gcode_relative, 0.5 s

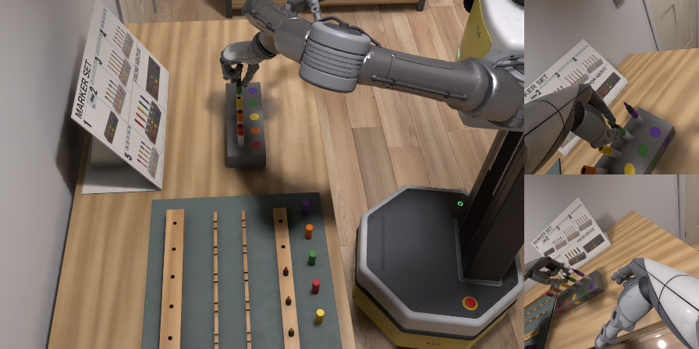R 526 -187 139, -2 90 -43, 91 -16 -38, 104, tips 9 -10 133, 25 112 135, 6 113 135, -11 113 131. L 659 17 133, 6 -2 -100, -98 20 -6, 3, tips 16 -37 134, 17 -66 135, 7 -48 72, -11 -45 64. Base. Camera 460 1104 1145, 8 -62 -78, -99 -13 0

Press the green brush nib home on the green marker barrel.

T2 G91 G1 X2.2 Y0.5 Z5.1 A0.8 B2.7 C0.0 S6.7
T2 M100 (thumb) -1.3 2.2 0.0
T2 M100 (index) -0.9 -0.2 0.0
T2 M100 (middle) 0.2 -0.1 3.5
T2 M100 (ring) 0.0 1.3 6.0
